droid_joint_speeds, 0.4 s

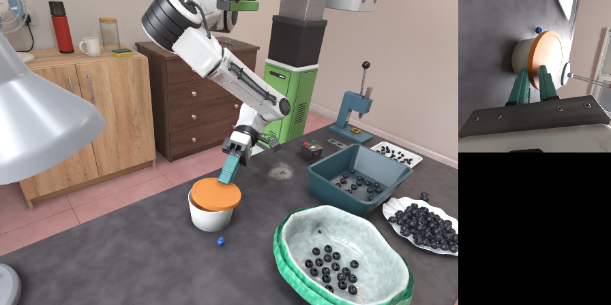R joints -34 96 -131 125 -146 101 52, 560 364 72, 76 37 -54, 45 30 84, 20. Torso joints 335. Camera 937 796 509, -56 -64 -52, -77 63 7

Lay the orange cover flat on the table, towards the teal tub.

[0.03, 0.10, 0.08, 0.07, 0.08, 0.00, -0.03, 0.81, 0.000]
